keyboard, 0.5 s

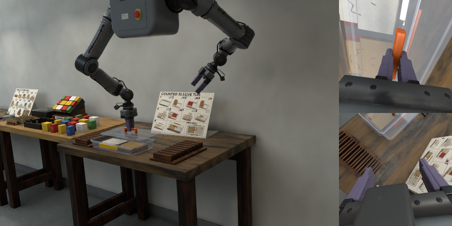R 134 257 2051, -66 74 14, -15 -32 94, 94. L -265 491 2117, 2 100 1, 65 -2 76, 15. Base. Camera 1398, -1 19 98, 100 6 0

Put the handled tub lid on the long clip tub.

L> a44 f7 s44 x15
